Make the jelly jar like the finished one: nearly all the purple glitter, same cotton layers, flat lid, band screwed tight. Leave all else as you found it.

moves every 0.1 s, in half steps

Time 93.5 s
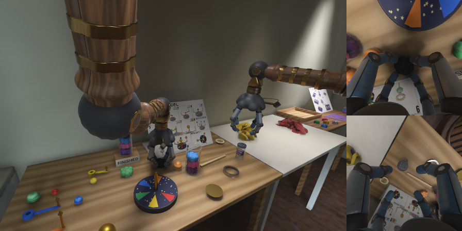C519 R594577438500600509405502468090t500445679i555500679m500555679r445500678e666506355 L488619419500600500440500420051t500534679i536500679m500463678r463499679e471522319

hold
L499472497
L502442496
L514422493500506500500
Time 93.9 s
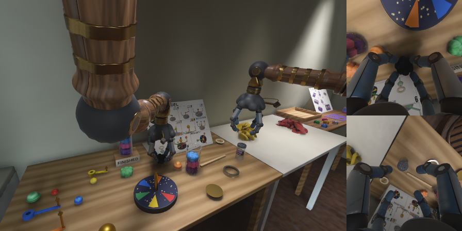C519 R594577438500600508405502468090t500445679i555500679m500555679r445500678e666506355 L488612419500600500440500420049t500533679i535500678m500465678r464500678e471523317

L533414486503514499500
L558412480504522500500t500493497i489500496m499510497
L577412476504528500500
L590418476502532501500
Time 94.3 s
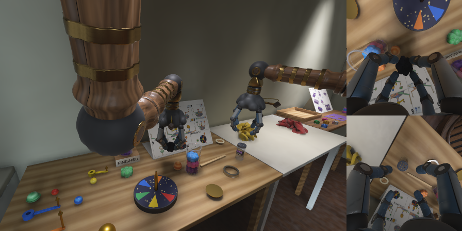C519 R594577437500600508405502468090t500445679i555500679m500555679r445500678e666506355 L503591415501600504426503433047t500533678i534500678m500466678r465500678e474525312

L598426474497534501500
L602438479495532502500
L599452482493528501500
L570480486493520501500
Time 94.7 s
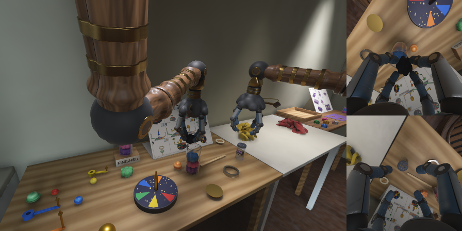C519 R594577438500600508405502468090t500445679i555500679m500555679r445500678e666505355 L522579412500600502414501449046t500532678i533500678m500466678r465500678e477524317

L538506493496512500500e499488526
L516510494e496494514
hold
hold
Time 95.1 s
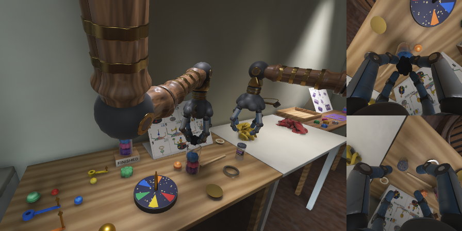C519 R594577438500600509405502468090t500445679i555500679m500555679r445500678e665506355 L527580411499600500412499453046t500532678i533500678m500466678r466500678e477522320

hold
hold
hold
L498514499
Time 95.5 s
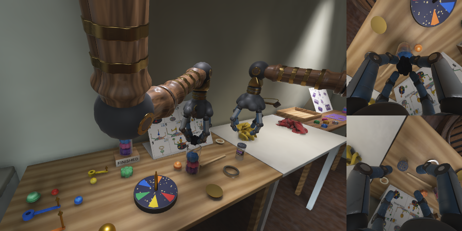C519 R594577438500600509405502468090t500445679i555500679m500555679r445500678e666506355 L527581411500600500411500453046t500532678i533500678m500467678r466500678e477522320

L498530499
L499534497
L499528497t500496498i494501497m499506497r507500497
L499514497t500499499i498500499m500502499r502500499
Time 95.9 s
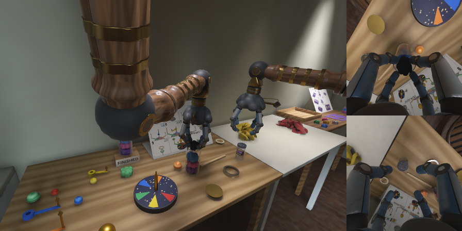C519 R594577438500600509405502468090t500445679i555500679m500555679r445500678e666506355 L527588411500600499412499453046t500532678i533500677m500467678r466500678e477523320

Lt500501500i501500500m500499500r499500500
Lt500501500i501500500m500499500r499500500
Lt500502500i502500500m500498500r498500500
Lt500502500i502500500m500498500r498500500
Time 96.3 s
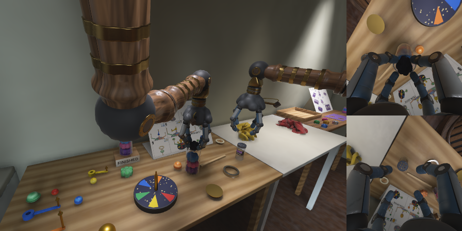C519 R594577438500600509405502468090t500445679i555500679m500555679r445500678e666506355 L527588411500600500411499453051t500535678i535500678m500464678r463500678e477523319

Lt500507500i506500500m500494500r494500500
Lt500509500i509500500m500492500r492500500
Li507500501
Li505500501m500496501r497500501
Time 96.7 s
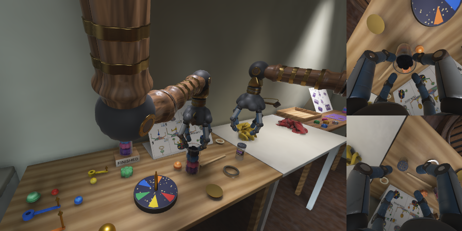C519 R594577438500600509405502468090t500445679i555500679m500555679r445500678e666506355 L527588411500600500411499453067t500544678i543500678m500457678r456500678e477523319

Lt500501501
hold
hold
hold
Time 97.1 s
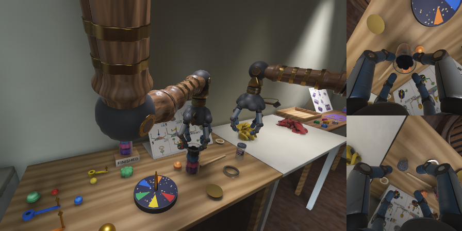C519 R594577438500600509405502468090t500445679i555500679m500555679r445500678e666506355 L527588411500600500411499453069t500544679i544500679m500455679r456500679e477523319

hold
hold
hold
hold
hold
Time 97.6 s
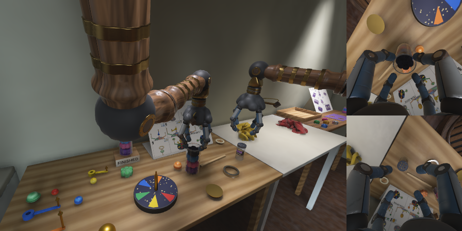C519 R594577438500600509405502468090t500445679i555500679m500555679r445500678e666506355 L527588411500600500411499453069t500544679i544500679m500455679r456500679e477523319

hold
hold
hold
L503474495500504500500t500502500i502500500m500498500r498500500
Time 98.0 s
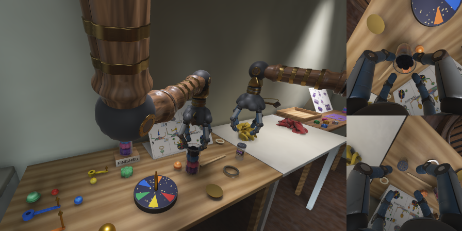C519 R594577438500600509405502468090t500445679i555500679m500555679r445500678e666506355 L527587411500600499411499454069t500544679i544500679m500455679r456500679e477523319

L509452489500512500500
L528446473500538500500
L547454455499568502500
L556476440499584502500
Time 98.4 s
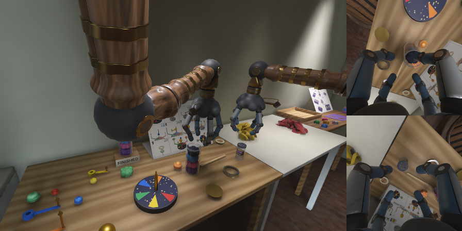C519 R594577438500600508405502468090t500445679i555500679m500555679r445500678e666506355 L535577404499600500401499490073t500546679i546500679m500454679r454500679e477523319

L554500430497590501500e492502490
L546526420498592499500e489508471
L535546415498588499500e493516453
L522562422498572499500e499518445
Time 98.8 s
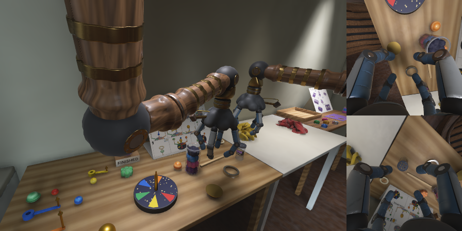C519 R594577438500600508405502468090t500445679i555500679m500555679r445500678e665505355 L544582389499600500413499549073t500546679i546500679m500454679r454500679e476526311

L509572433498556499500e498516446
L503566446499542497500e493512457
L501552459499530497500e490506473
L498532475500518500500e493500490
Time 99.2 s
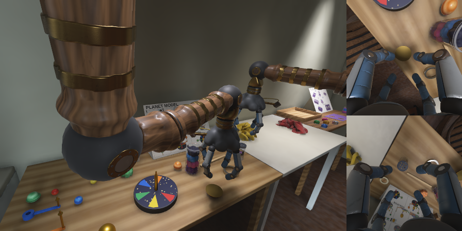C519 R594577437500600509405502468090t500445679i555500679m500555679r445500678e665506355 L546598377500600500436500577073t500546679i546500679m500454679r454500679e474528301

L499512488
hold
hold
hold
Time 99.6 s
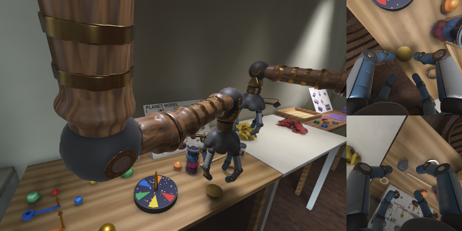C519 R594577438500600509405502468090t500445679i555500679m500555679r445500678e665505355 L546598376500600500437500578073t500546679i546500679m500454679r454500679e474528300

hold
L499526497
L499554497
L499566497
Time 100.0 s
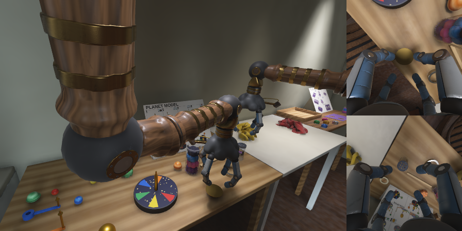C519 R594577438500600509405502468090t500445679i555500679m500555679r445500678e665505355 L546606376500600500437500578073t500546679i546500679m500454679r454500679e475528300

L499566497
L499556497
L499542497
L499522497
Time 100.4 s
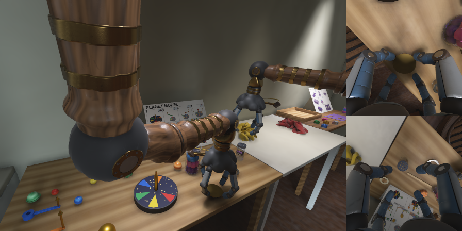C519 R594577438500600509405502468090t500445679i555500679m500555679r445500678e665505355 L546618376500600500437500578073t500546679i546500679m500454679r454500679e476528301

hold
hold
Lt500496500i498500500m500503500r503500500
L499498497500500500500t500494500i495500500m500506500r506500500
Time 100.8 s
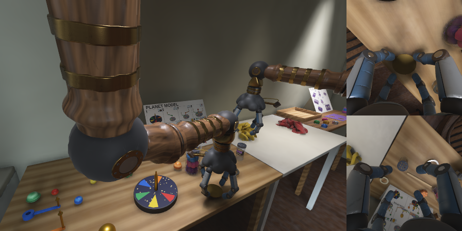C519 R594577438500600509405502468090t500445679i555500679m500555679r445500678e665505355 L546618376500600500437500578069t500544679i545500679m500455679r455500679e476529301

Lt500494500
Lt500494500i495500500m500506500r506500500
Lt500494500i495500500m500506500r506500500
Lt500494500i495500500m500506500r506500500
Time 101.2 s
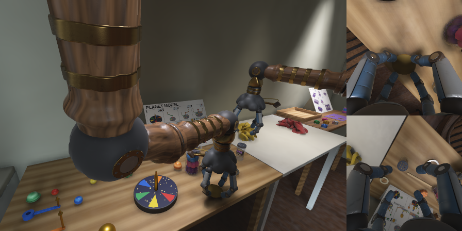C519 R594577438500600509405502468090t500445679i555500679m500555679r445500678e665505355 L546618376500600500437500578056t500537679i540500679m500461679r462500679e477528301

Lt500494500i495500500m500506500r506500500
Lt500494500i495500500m500506500r506500500
Lt500497500i499500500m500501500r501500500
Lt500496498i495500498m500506497r506500497
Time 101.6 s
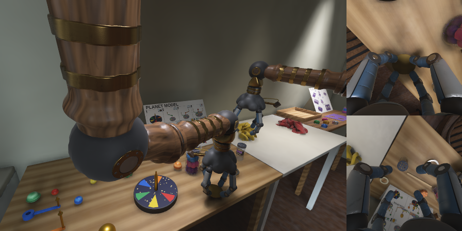C519 R594577438500600509405502468090t500445679i555500679m500555679r445500678e665505355 L546618376500600500437500578049t500533680i537500680m500464680r465500680e477528301

Lt500493496i491500496m500511495r510500495
Lt500491496i487500495m500515494r514500494
Lt500491496
hold
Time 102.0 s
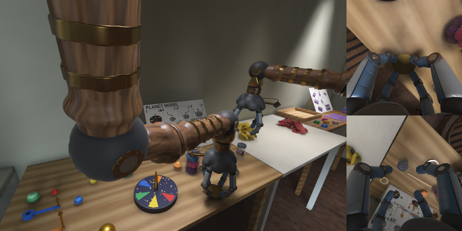C519 R594577438500600509405502468090t500445679i555500679m500555679r445500678e665505355 L546618376500600500437500578049t500533679i537500679m500464680r465500679e477528301

hold
hold
L499476497
L498452499e497500497
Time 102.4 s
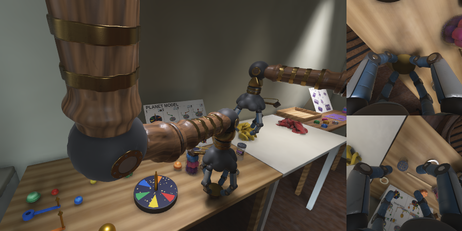C519 R594577438500600509405502468090t500445679i555500679m500555679r445500678e665505355 L546616376500600500437500578049t500533679i537500679m500464680r465500679e476528301

L494434504500504500500e491498505
L491424511500510500500e485494519
L482414529498518499500
L475410544497528501500
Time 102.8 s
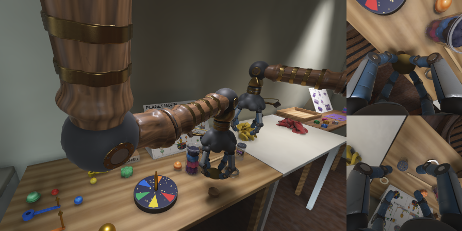C519 R594577437500600509405502468090t500445679i555500679m500555679r445500678e665505355 L543597381500600500445500584049t500533679i537500679m500464680r465500679e472527304

L467414557497536501500
L463422567498542499500
L461428575499546497500
L460438578501548498500
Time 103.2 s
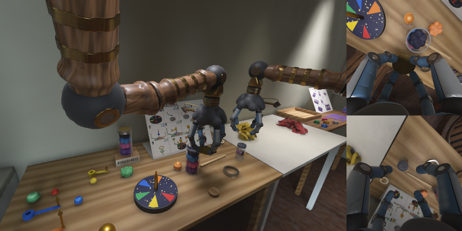C519 R594577438500600509405502468090t500445679i555500679m500555679r445500678e665505355 L535581397500600499476501597049t500533679i537500679m500464680r465500679e462518322

L456460581500550500500
L456482577500548500500
L469504552503532499500
L486518522503514499500
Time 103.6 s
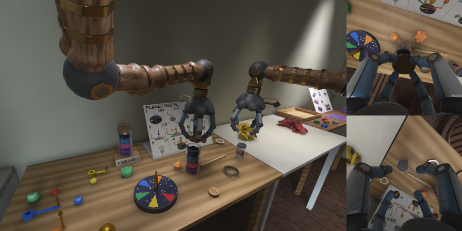C519 R594577438500600508405502468090t500445679i555500679m500555679r445500678e666505355 L528579412499600499505501600049t500533679i537500679m500464680r465500679e455508337

L495514502501504498500
hold
hold
L499500497502500501500
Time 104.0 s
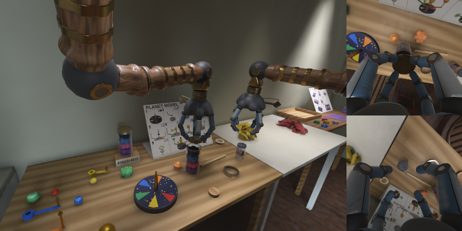C519 R594577437500600509405502468090t500445679i555500679m500555679r445500678e666505355 L528580412500600499506501600049t500533679i537500679m500464680r465500679e455508337

hold
hold
hold
L498516495
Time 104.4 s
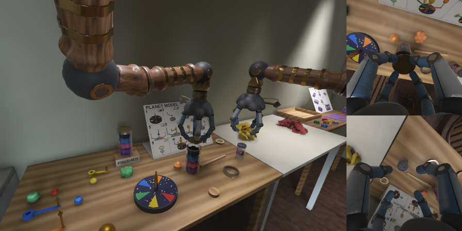C519 R594577438500600509405502468090t500445679i555500679m500555679r445500678e666505355 L528581412499600500507500600049t500533679i537500679m500464680r465500679e455508337

L497532492498500499500
L499536493
L497530497m500514494r513500494
L499516497t500496497i492500496m500508496r508500496
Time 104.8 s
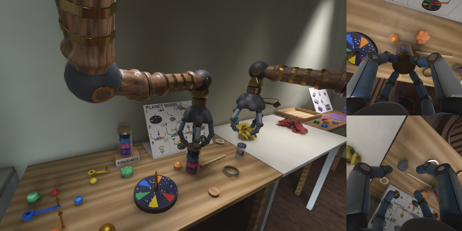C519 R594577438500600509405502468090t500445679i555500679m500555679r445500678e666505355 L528588411500600499507501600049t500533679i537500679m500464680r465500679e457509336

Lt500506499i502500498m500497498r497500498
L499498497t500513500i509500500m500490499r489500500
Lt500514500i510500500m500488500r488500500
Lt500508500i508500501m500491501
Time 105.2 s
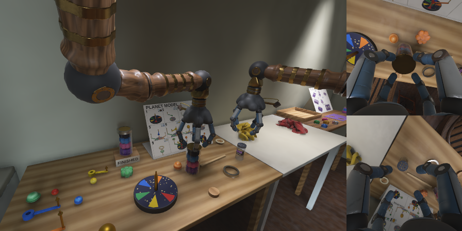C519 R594577438500600509405502468090t500445679i555500679m500555679r445500678e666505355 L528588411500600499507501600071t500546679i545500679m500455679r455500679e457509335

Li503500500r496500500
Lm500499500
hold
hold
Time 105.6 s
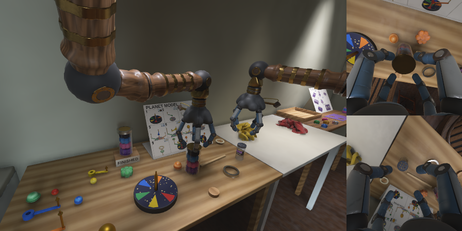C519 R594577438500600509405502468090t500445679i555500679m500555679r445500678e666505355 L528588411500600499507501600074t500547679i547500679m500453679r453500679e457509335

hold
hold
hold
hold
hold
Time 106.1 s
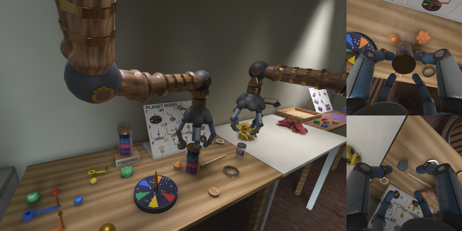C519 R594577438500600509405502468090t500445679i555500679m500555679r445500678e666505355 L528588411500600499507501600074t500547679i547500679m500453679r453500679e457509335

R516498514 L503474497t500504500i504500500m500496500r496500500
R535498534 L515448496t500508500i508500500m500492500r492500500
R555498554 L550440497
R567498566 L586450495
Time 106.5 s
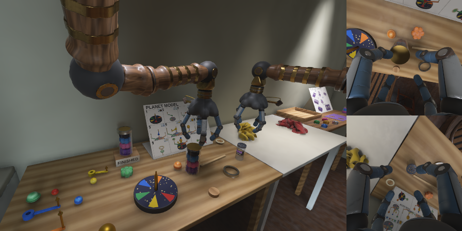C519 R603577447500600508405502468090t500445679i555500679m500555679r445500678e667503358 L536578411500600499506501600088t500554679i554500679m500446679r446500679e458508338

R573498571501500498500 L608484495
R569498565 L615520494
R552496550 L609546493
R533496533 L599562495503500499500
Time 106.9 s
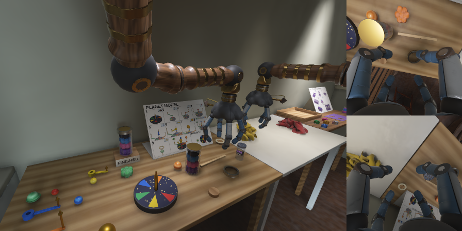C519 R617577461500600508405503468090t500445679i555500679m500555679r445500678e670497365 L561584410499600498507502600090t500555679i555500679m500445679r445500679e475505348

R514496513 L582578494
L567586493503500497500
R497496497503500499500 L546572495
L528548495
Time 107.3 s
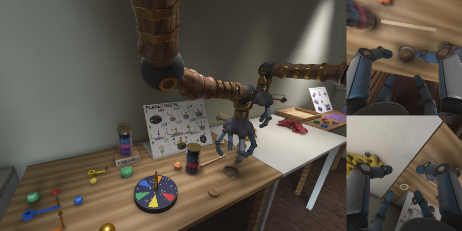C519 R618577462500600509405503468090t500445679i555500679m500555679r445500678e670496366 L574599409499600498507502600090t500555679i555500679m500445679r445500679e492504350

L512524497
L501508498
hold
hold
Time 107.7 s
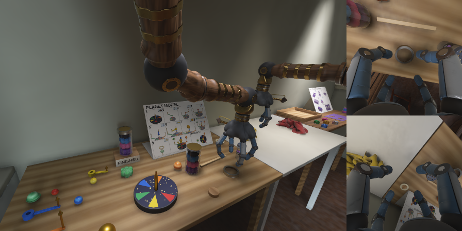C519 R618577462501600509405504468090t500445679i555500679m500555679r445500678e670496366 L575602409500600499507501600090t500555679i555500679m500445679r445500679e494504350

hold
hold
R500498496
hold
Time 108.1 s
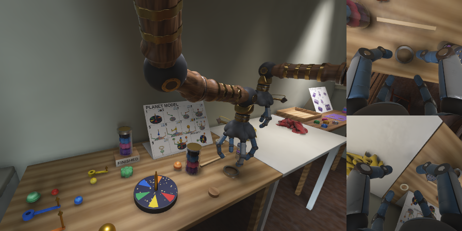C519 R618577462501600509405503468090t500445679i555500679m500555679r445500678e670496365 L575602409500600500507500600090t500555679i555500679m500445679r445500679e494505350

hold
hold
hold
hold
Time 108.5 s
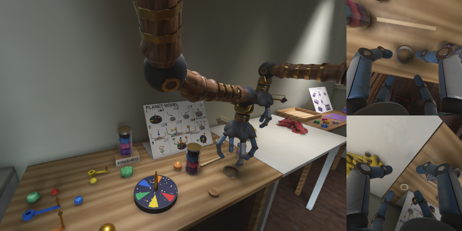C519 R618577462501600509405504468090t500445679i555500679m500555679r445500678e671496365 L575602409500600500507500600090t500555679i555500679m500445679r445500679e494505350

L498524499
L498552499
L497566497
L496566498
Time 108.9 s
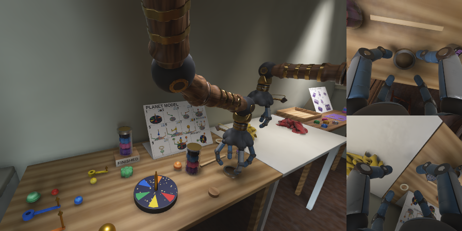C519 R618577462501600509405504468090t500445679i555500679m500555679r445500678e670496365 L575614410499600499507501600090t500555679i555500679m500445679r445500679e499505349

L498556499
L499542497
L499522497
hold
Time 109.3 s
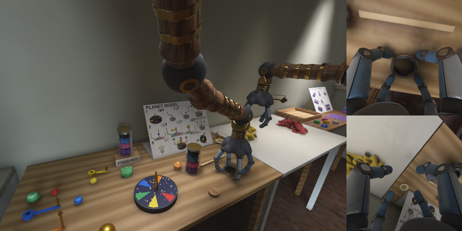C519 R618577462501600509405504468090t500445679i555500679m500555679r445500678e670496365 L575622410500600499507501600090t500555679i555500679m500445679r445500679e505504349

hold
Lt500498500i497500500m500503500r502500500
Lt500496500i495500500m500505500r504500500
Lt500496500m500505500r504500500
